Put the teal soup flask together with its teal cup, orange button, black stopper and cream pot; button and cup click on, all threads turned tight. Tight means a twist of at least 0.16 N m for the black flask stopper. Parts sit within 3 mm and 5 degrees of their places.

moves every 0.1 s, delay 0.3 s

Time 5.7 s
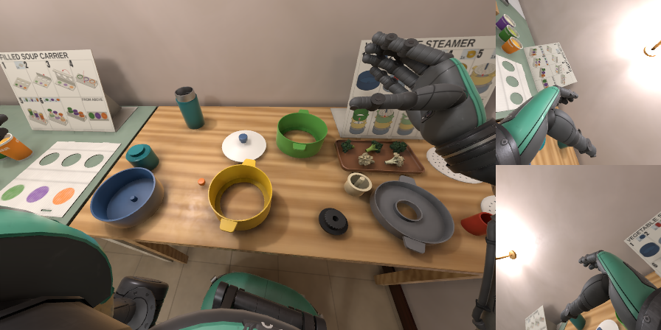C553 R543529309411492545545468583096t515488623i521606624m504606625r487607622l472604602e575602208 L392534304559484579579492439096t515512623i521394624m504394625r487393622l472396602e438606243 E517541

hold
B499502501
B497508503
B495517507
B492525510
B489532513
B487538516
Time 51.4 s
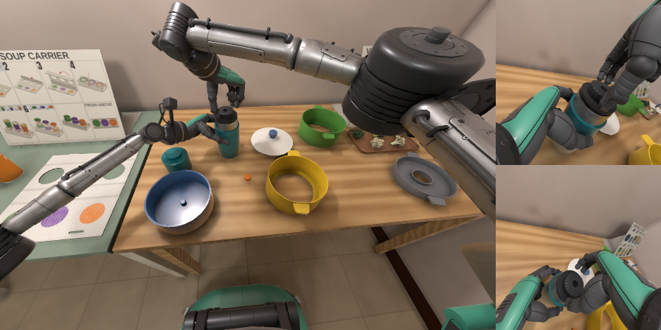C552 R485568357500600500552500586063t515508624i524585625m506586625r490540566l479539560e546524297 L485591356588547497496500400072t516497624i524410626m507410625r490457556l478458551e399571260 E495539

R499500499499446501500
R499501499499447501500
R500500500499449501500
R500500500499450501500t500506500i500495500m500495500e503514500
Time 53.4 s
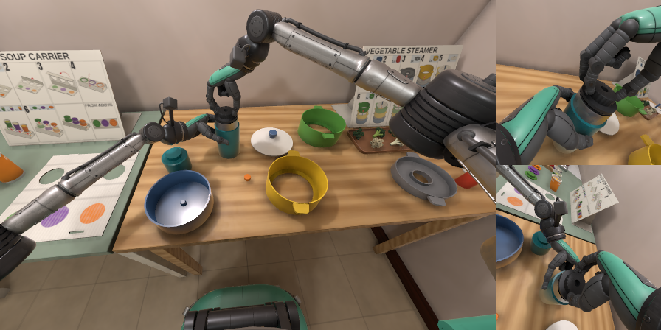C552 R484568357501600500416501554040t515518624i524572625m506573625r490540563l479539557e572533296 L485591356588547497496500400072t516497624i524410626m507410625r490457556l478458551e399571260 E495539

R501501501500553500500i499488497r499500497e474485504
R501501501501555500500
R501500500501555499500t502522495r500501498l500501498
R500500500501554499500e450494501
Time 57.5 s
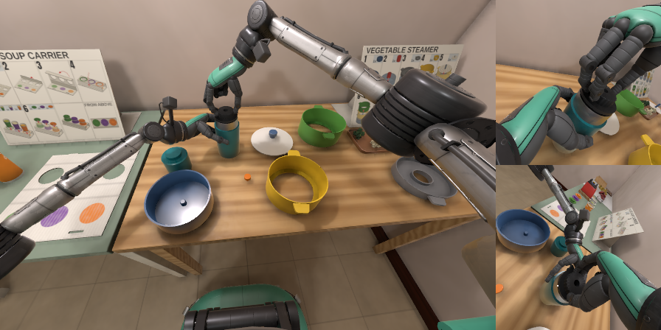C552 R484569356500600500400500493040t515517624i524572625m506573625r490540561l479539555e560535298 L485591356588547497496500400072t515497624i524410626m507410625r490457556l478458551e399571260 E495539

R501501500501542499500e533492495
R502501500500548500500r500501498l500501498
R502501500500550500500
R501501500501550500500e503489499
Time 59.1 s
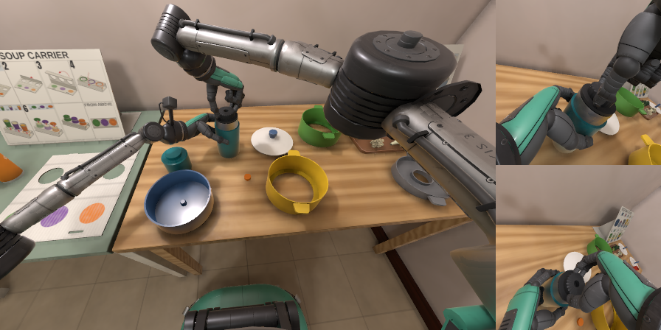C552 R485569357500600500580500560043t515515624i524572625m507574626r490542556l478542551e539524296 L485591356588547497496500400072t515497624i524410626m507410625r490457556l478458551e399571260 E495539

R500500500t501493500i500510500m500509500r500499502l500499503
R500500501500491500500t500491500i500511500m500510500r500498506
R499500501500475500500t500494500r500499505l501498506
R500499500499460500500t500499500l501499504e543493508
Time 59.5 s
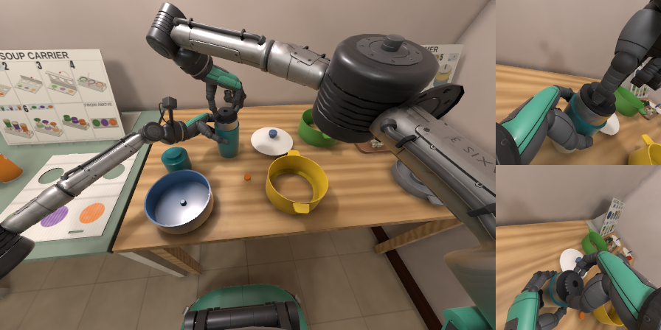C552 R485569356500600500584500554048t515513624i524575625m507576626r490542556l478542551e534525295 L484591356588547497496500400072t515497624i524410626m507410625r490457556l478458551e398571260 E495539

R501499499499451500500t500502500r500500502l500500503
R501500499499447500500r500500502l500500502
R500500499499446501500r500500502e551503499
R499499499499446501500r500500502
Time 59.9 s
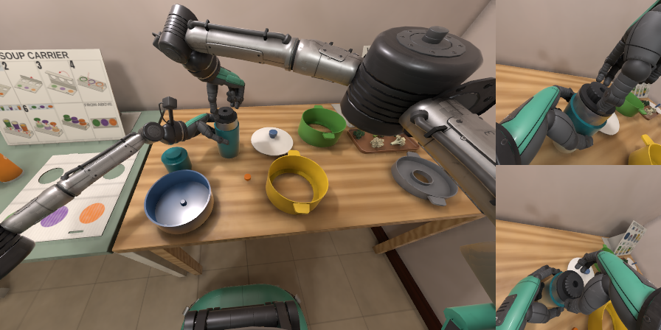C552 R485569357500600500554500584064t515507624i524585625m507585626r490541561l478540556e545524297 L485591356588547497496500400072t515497624i524410626m507410625r490457556l478458551e399571260 E495539

R499499499499446501500r500500502l501500501
R499501499499447501500r500500502
R499500500499448501500r500500502e515514498
R500500500499450501500t500505500i499495500m500495500l500499501
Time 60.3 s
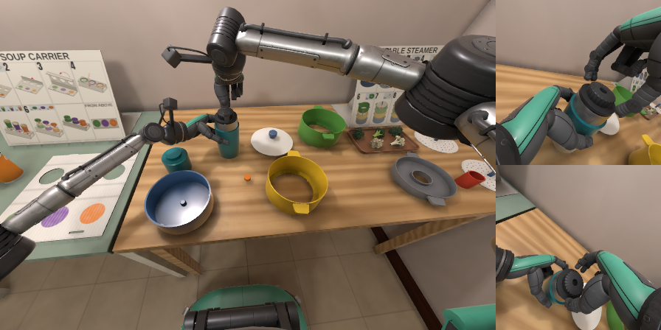C552 R485569357501600500476500597063t515508624i524585625m507586626r490541564l478540558e566525297 L485591356588547497496500400072t515497624i524410626m507410625r490457556l478458551e399571260 E495539

R500500500499451501500
R499500500499451501500t500505500i500495500m500495500
R499500500499454501500t500504500i500495500m500494500
R499500499499461501500t500504500i500495500m500494500
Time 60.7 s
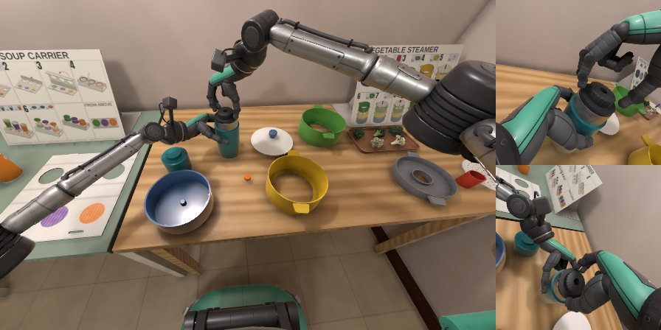C552 R485569356501600500411501545056t515511624i524582625m507582626r490540566l479539560e572533296 L485591356588547497496500400072t515497624i524410626m507410625r490457556l478458551e399571260 E495539

R499500499500478501500t499504500i500495500m500494500
Rt499504500i500495500m500494500
R501499500500499500500t499500500i500495500m500499500
Rt500499500i500495500
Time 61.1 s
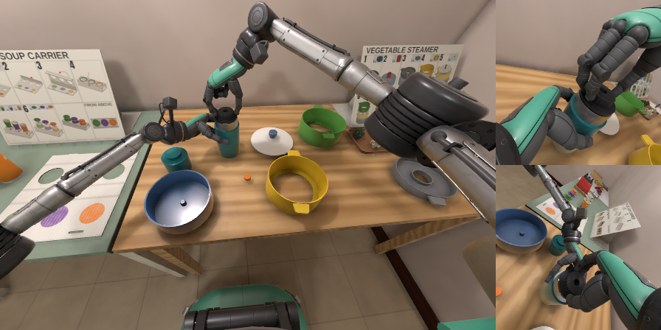C552 R484569356500600499400500495046t516515624i524577625m507576626r490540566l478539560e562536298 L485591356588547497496500400072t515497624i524410626m507410625r490457556l478458551e399571260 E495539

Rt500506499i500498499m500496498
R501500500501504500500t501517497i499495498m500491497r500500497l501501498
R501500500501517499500t502529493i499489497m499486495e520498498
R501500500500532499500t503536489i498483496m499482494r500500497l501500497
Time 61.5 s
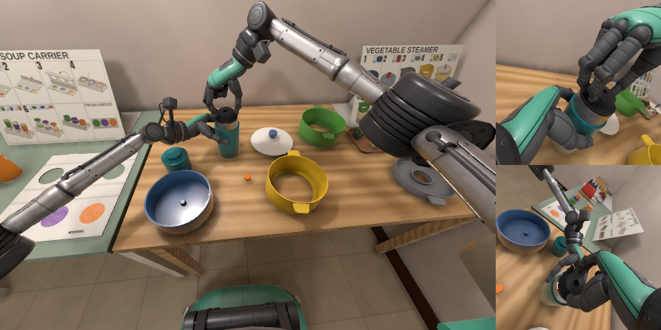C552 R484569356500600499400499492044t515515625i524573626m507575626r490540566l478539560e559536298 L485591356588547497496500400072t515497624i524410626m507410625r490457556l478458551e399571260 E495539

R501500500500542500500r500500497l500500497
R501500500501547500500i498482496m500481494r500500497e526486495
R501501500501549500500r500500497l500500498
R501501500501550500500r500500497l501501498
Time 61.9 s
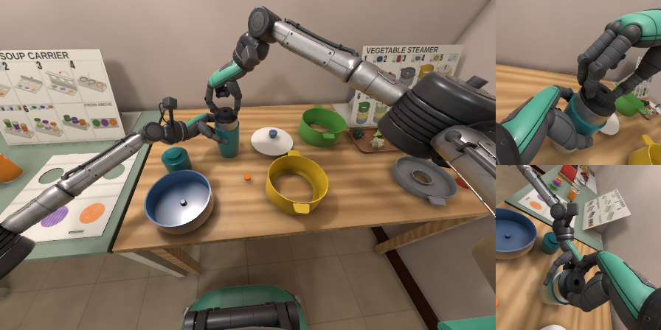C552 R484569357501600499403501525040t515519624i524573625m506574625r490540563l479539557e567535297 L485591356588547497496500400072t515497624i524410626m507410625r490457556l478458551e399571260 E495539

R501501500500550500500
R501500501500548500500t503535489r500501497l500501498e481485503
R501500501501539500500
R501500501501531499500
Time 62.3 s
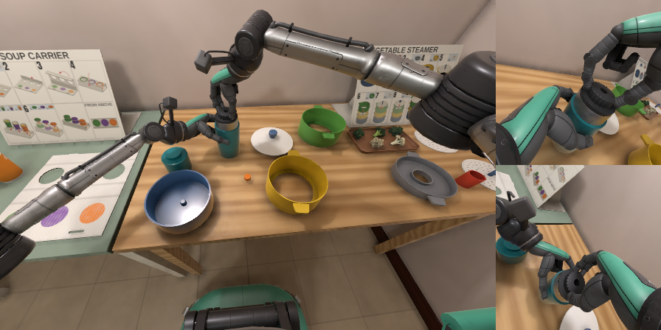C552 R484569357500600500444500583039t515519624i525572625m507574625r490540559l479540554e574529296 L485591356588547496496500400072t515497624i524410626m507410625r490457556l478458551e399571260 E495539

R501500501500527499500t504535489r500501499l500501498
R501500500500525500500
R501500500501525500500e478495501
R500500500501526499500r499501499
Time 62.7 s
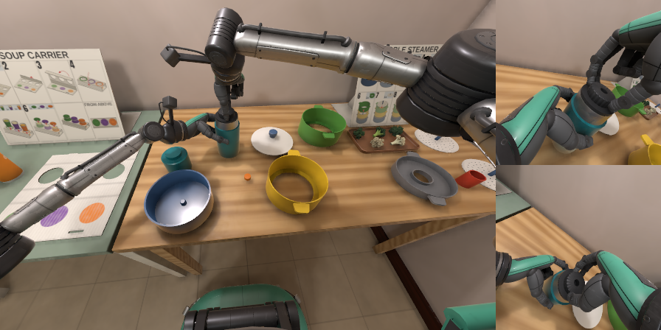C552 R485569357500600500496500600039t515518624i525572625m507573625r490541557l479541552e566524297 L485590356588547497496500400072t516497624i524410626m507410625r490457556l478458551e399571260 E495539

R500499500500526499500
R500499500500525500500
R501499501501525500500
R501499500501523499500
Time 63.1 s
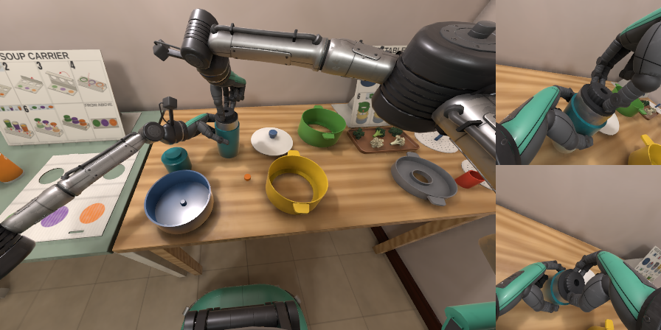C552 R485570357500600500534500594039t515518624i525572625m507573626r490542556l478542551e556523298 L485591356588547497496500400072t515497624i524410626m507410625r490457556l478458551e399571260 E495539

R501499500501514499500
R500499500t509535489i496483496m498480493r500501500
R501499500
Rt511535489
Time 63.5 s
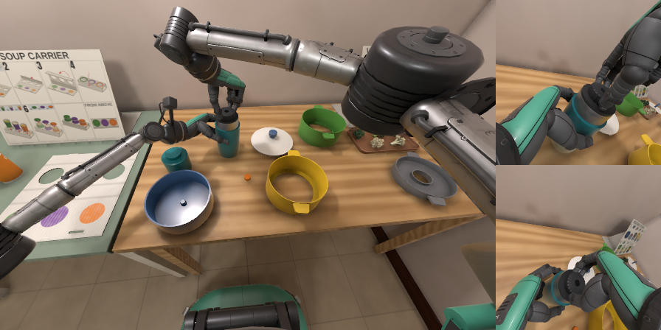C552 R485570357500600499564501577039t511519624i526571625m507574626r490542556l478542551e546524297 L485591356588547496496500400072t515497624i524410626m507410625r490457556l478458551e399571260 E495539

Rt507526494i498488497m500486495
Rt501508499i500496499m501496499
R501498501t498500500i501500500m501501500
Rt499499500i500502500m500502500
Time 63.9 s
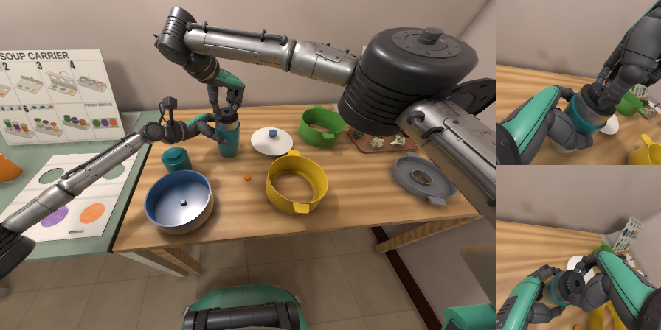C552 R485570357500600500565500576039t513518624i524572625m505573626r490543556l478542551e544524297 L485591356588547496496500400072t515497624i524410626m507410625r490457556l478458551e399571260 E495539

Rt499500500i500502500m500503500
Rt500499500i500503500m500503500
Rt500496499i500506500m500506500r500499501l500499501
Rt502493499i499509500m500508499r500498504l500499504
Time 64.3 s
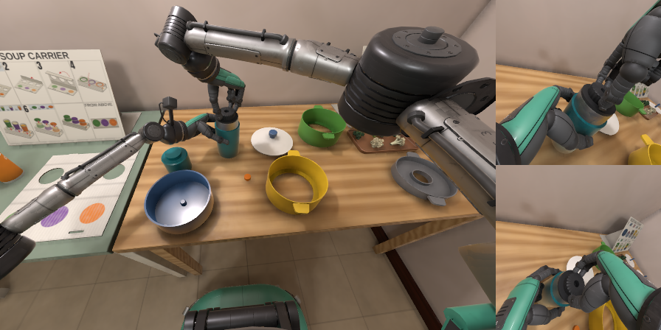C552 R485569357500600500565500576045t512515624i525573625m506575626r490543556l478542551e544524297 L485591356588547497496500400072t516497624i524410626m507410625r490457556l478458551e399571260 E495539

Rt503494500r500497506l501498506
R499499499t503498501i499504500m500503500r500499504l500500504
Rl500500502
Rt501502500r500500502l500500502
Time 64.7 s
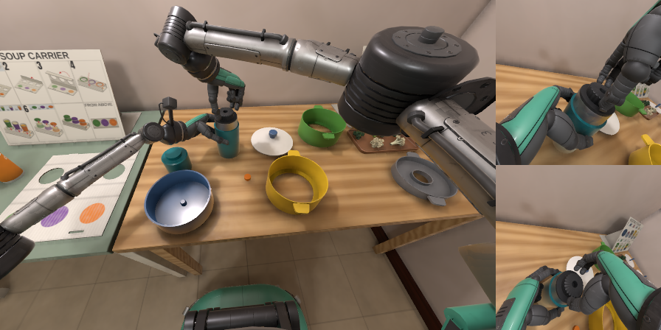C552 R485569357500600500565500576057t513510624i525581626m506582626r490541559l478541553e544524297 L484591356588547497496500400072t516497624i524410626m507410625r490457556l478458551e399571260 E495539

R500500499
Rr500500502
Rt500501500m500499500r500500503l501499502
Rt500505500i500495500m500494499
hold
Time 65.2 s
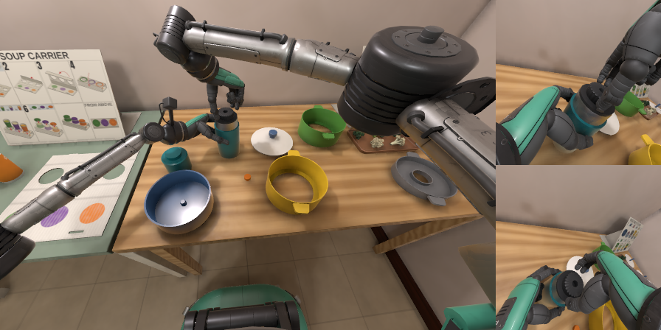C552 R485569357500600500565500576059t515510624i524583626m506584626r490540563l478540557e544524297 L485591356588547497496500400072t516497624i524410626m507410625r490457556l478458551e399571260 E495539

Rt500505500i500495500m500495500
Rt500504500i500495500m500495500
Rt500499500i500495500m500495500
Rt500499500i500494500m500495500
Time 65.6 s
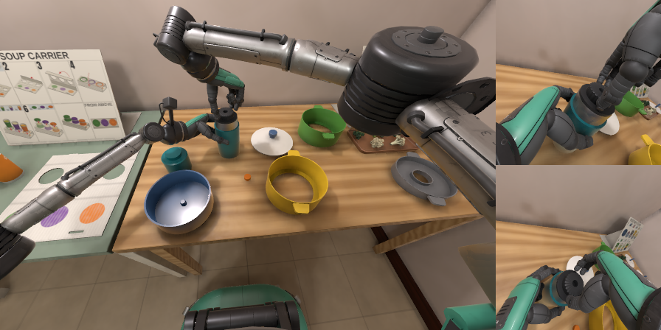C552 R485569357500600500565500576050t515514624i524579626m506579625r490540566l479539559e544524297 L485591356588547497496500400072t515497624i524410626m507410625r490457556l478458551e399571260 E495539

Ri500494500m500495500
Ri500499500m500495500
Rm500495500
Rt500509499i499495499m500497499
Rt501523496i498488497m500492497r500500498l500501498
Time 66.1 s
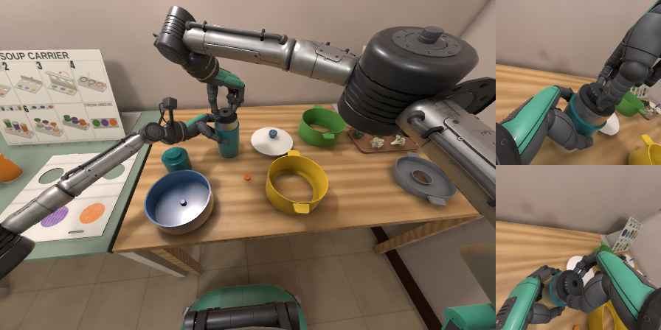C552 R485569357500600500565500576044t515513624i524573626m506571626r490540566l479539559e544524297 L485591356588547497496500400072t515497624i524410626m507410625r490457556l478458551e399571260 E495539

Rt503535491i498482495m499486494r500500497l501500497
R500499499500503500500t503536490i498481495m499484494l501500497e497496499
R500499499500508500500t503537489i498480494m499483493r500500497l501500498
R500499500500510500500r500500497l500500498
R500499500500510500500l500500498
R501499499500509500500t507536489m500482493r500500497l500500498
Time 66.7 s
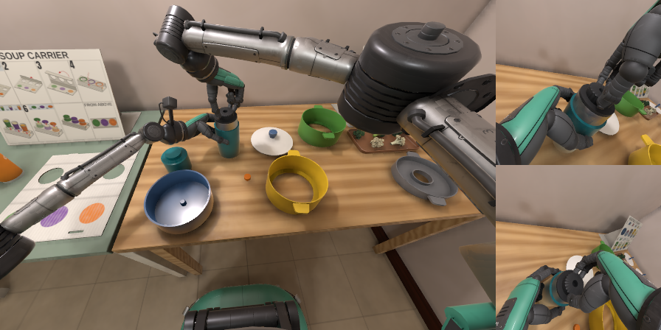C552 R485569356500600500567500574039t514516624i524571625m506570625r490540563l479539557e543523297 L485591356588547497496500400072t515497624i524410626m507410625r490457556l478458551e398571260 E495539

R500499499500508500500
R500499499500506500500t510536489r500501497l500501498
R500499500500504500500 Lt504463495m498518498
R501499500500503500500t513537489i496482495m498482493r500501498l500501498
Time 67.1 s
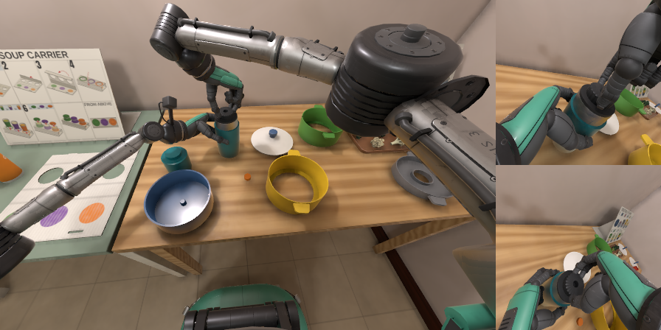C552 R485569356500600500577500564038t510516624i525570625m507570625r490540560l479539554e539523296 L485590356588547496496500400072t514497624i524410626m507410625r490457556l478458551e399571260 E495539

R501499499500503500500
R500499499500500500500 L500499500500500500500
Rt512537489i497481494r500501499l500501499
L500499500
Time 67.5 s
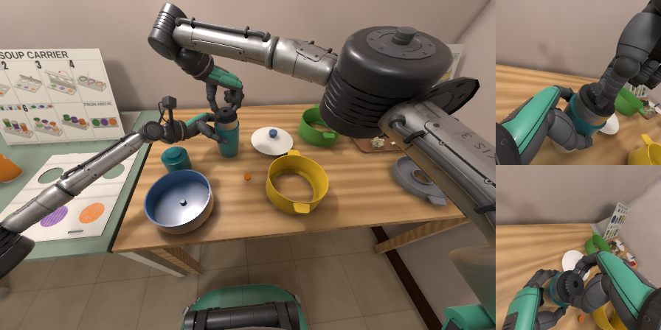C552 R485569356500600500580500560039t510516624i525570625m507570625r490541557l478541552e537524295 L485590356588547496495500400072t514497624i524410626m506410626r490457556l478458551e399571260 E495539

hold
Rt512537489r499501499
Rt511535490i497481495m499483494
Rt506518497i498491498m499492497
Rt499500500i500501500m500501500r501499500
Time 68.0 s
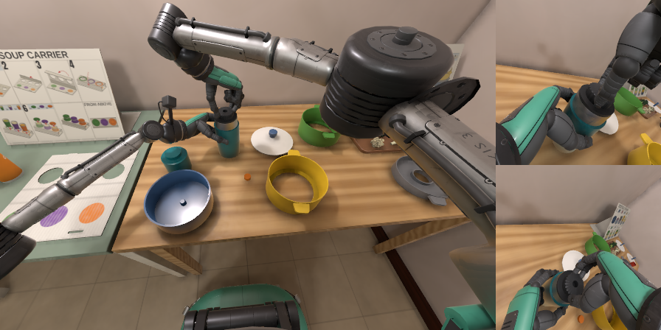C552 R485569356500600500579500561039t512516624i525570625m506570625r490542556l478542551e537524295 L485590356588547495495500400072t514497624i524410626m506410626r490457556l478458551e399571260 E495539

R500498500t500499500
Rt500499500i500501500m500501500
R500499499t501499500i500502500m500502500
Rt501497500i500503500m500503500
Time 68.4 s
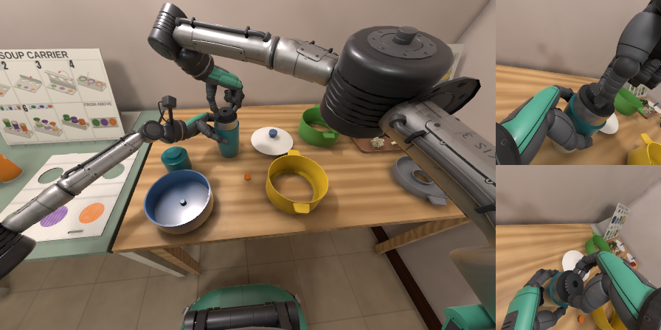C552 R485569356500600500580500561042t512515624i525571626m506571625r490542556l478542551e537524295 L485590356588547495495500400072t514497624i524410626m506410626r490457556l478458551e399571260 E495539

Rt503498500i499506500m500505500r499499506l501498504
R502492498502499501500t503507500i499499500m500499500r499499510l501497509
R503480495504498502500t502507500
R506479490508495504500t501507500r500500505
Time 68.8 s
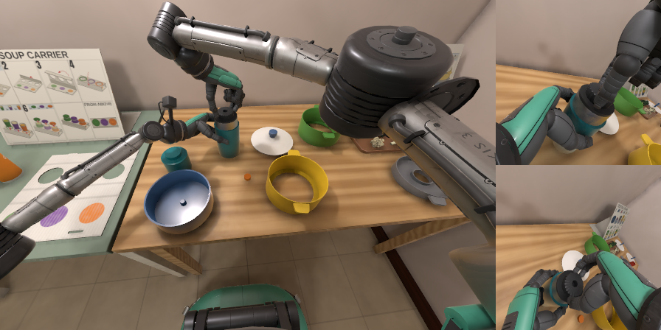C552 R485569356500600500580500560047t512512624i525574626m506574625r491541556l478542551e537523295 L485590356588547496495500400072t515497624i523410626m505410626r490457556l478458551e399571260 E495539

R508489485512493506500t501507499i499496499m500497499r500500501
R510498482514492506500t501519496i499490498m500491497r500500498l500501498
R510500481515491506500t500502500i500498500m500499500r500500501l500501500
R511500478514489505500t499496501i501503501m500503501r500500501l500500501e540497498
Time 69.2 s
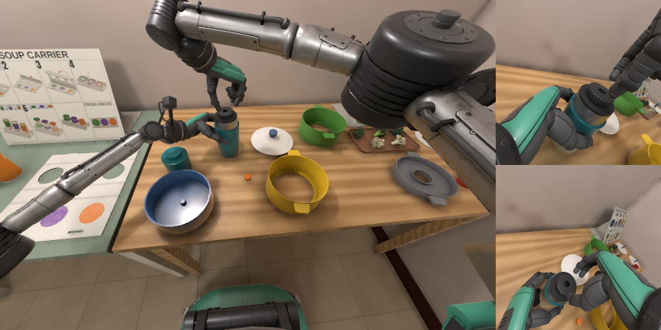C552 R486562354495599509577498564039t515519624i524573626m506572625r490540566l479539559e544521296 L485590356588547496495500400072t515497624i523410626m505410626r490457556l478458551e399571260 E495539

R514499473511487502500
R516502469507486498500t500496501i500503500
R516506469502484494500
R514513474497484492500
